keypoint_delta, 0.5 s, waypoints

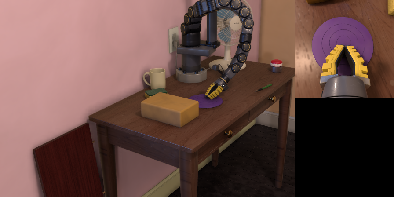R 256 731 1824, -70 60 -38, -47 1 88, 0. Camera 757, -2 37 93, 100 5 0

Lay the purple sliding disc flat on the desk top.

R550501524500500501500500501
